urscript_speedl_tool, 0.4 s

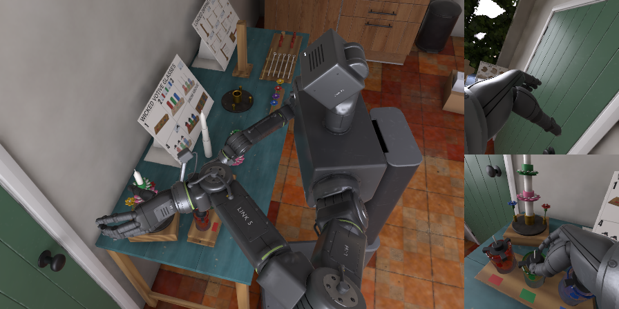R -142 1131 748, -14 81 -57, -97 0 25, 20, tips 13 16 104, 13 62 106, 6 36 62, -8 33 55, -18 33 48. L -255 616 369, -92 26 30, 36 21 91, 81, tips 13 10 103, 18 -89 104, 3 -89 105, -11 -90 102, -24 -88 86. Base. Camera 2066, -4 78 62, 100 5 0

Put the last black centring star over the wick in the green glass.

speedl(in_tool([-0.044, 0.002, -0.147, 0.00, 0.00, 0.00]), a=5) # right
rq_move(132) # right
set_thumb([0.000, -0.033, 0.000]) # right
set_index([0.000, 0.033, 0.000]) # right
set_middle([0.000, 0.000, 0.000]) # right
set_ring([0.000, 0.000, 0.000]) # right
set_little([0.000, 0.000, 0.000]) # right
speedl(in_tool([0.000, 0.000, 0.000, 0.00, 0.00, 0.00]), a=5) # left
rq_move(0) # left
set_thumb([0.000, 0.000, 0.000]) # left
set_index([0.000, 0.000, 0.000]) # left
set_middle([0.000, 0.000, 0.000]) # left
set_ring([0.000, 0.000, 0.000]) # left
set_little([0.000, 0.000, 0.000]) # left
set_base([0.000, 0.000, 0.000])
